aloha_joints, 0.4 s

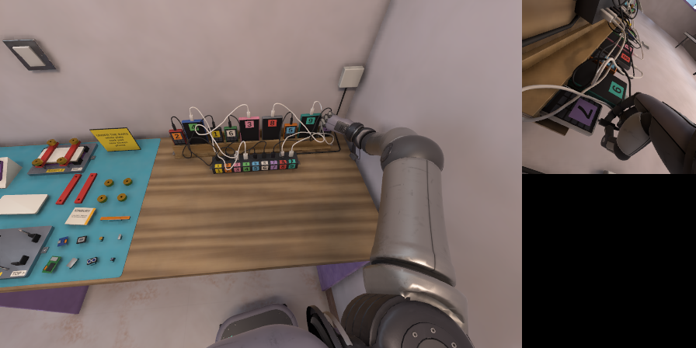R joints 99 39 -1 50 -74 62 -27, 669 -422 985, 93 -25 -26, 31 92 23, 0, tips 8 32 90, 15 46 93, 6 38 53, -8 37 46. Torso joints 820. Base. Head -15 53. Camera 118 -18 1485, 58 -15 -80, -26 -97 0
[1.727, 0.683, -0.016, 0.872, -1.300, 1.082, -0.472, 0.00, 0.008, 0.032, 0.090, 0.015, 0.046, 0.093, 0.006, 0.038, 0.053, -0.008, 0.037, 0.046, 0.820, 0.000, 0.000, 0.000, -0.259, 0.929]

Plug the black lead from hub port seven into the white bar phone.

[1.685, 0.679, -0.010, 0.831, -1.297, 1.073, -0.451, 0.00, 0.019, 0.057, 0.071, 0.022, 0.021, 0.070, 0.006, 0.038, 0.053, -0.008, 0.037, 0.046, 0.820, 0.000, 0.000, 0.000, -0.259, 0.929]
